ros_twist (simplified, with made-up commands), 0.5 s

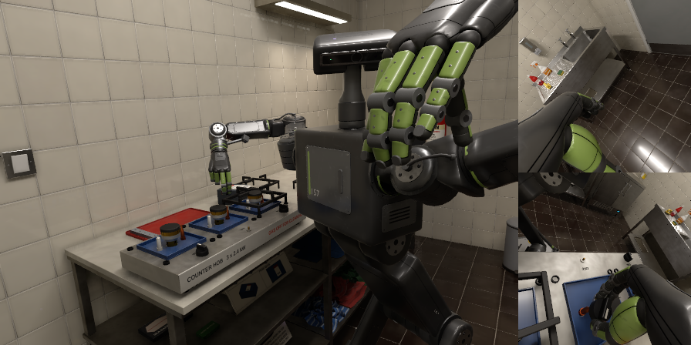R 171 -477 1036, 0 -1 -100, 35 94 -1, 27, tips 15 24 124, 24 65 125, 6 67 125, -10 43 56, -22 42 51. L 324 427 1302, 0 0 -100, -100 0 0, 96, tips 15 12 123, 21 -106 124, 4 -106 125, -13 -107 122, -28 -104 102. Base. Camera 598 635 1350, -44 -87 -21, -88 46 -6

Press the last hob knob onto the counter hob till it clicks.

right_twist: {linear: {x: -0.003, y: 0.157, z: -0.030}, angular: {x: 0.00, y: 0.01, z: 0.69}}
right_gripper: {position: 0.013}
right_thumb: {thumb_x: 0.000, thumb_y: 0.000, thumb_z: 0.000}
right_index: {index_x: 0.000, index_y: 0.000, index_z: 0.000}
right_middle: {middle_x: 0.000, middle_y: 0.000, middle_z: 0.000}
right_ring: {ring_x: 0.000, ring_y: 0.000, ring_z: 0.000}
right_little: {little_x: 0.000, little_y: 0.000, little_z: 0.000}
left_twist: {linear: {x: 0.000, y: 0.001, z: 0.000}, angular: {x: 0.00, y: 0.00, z: 0.00}}
left_gripper: {position: 0.096}
left_thumb: {thumb_x: 0.000, thumb_y: 0.000, thumb_z: 0.000}
left_index: {index_x: 0.000, index_y: 0.000, index_z: 0.000}
left_middle: {middle_x: 0.000, middle_y: 0.000, middle_z: 0.000}
left_ring: {ring_x: 0.000, ring_y: 0.000, ring_z: 0.000}
left_little: {little_x: 0.000, little_y: 0.000, little_z: 0.000}
cmd_vel: {linear: {x: 0.000, y: 0.000}, angular: {z: 0.000}}
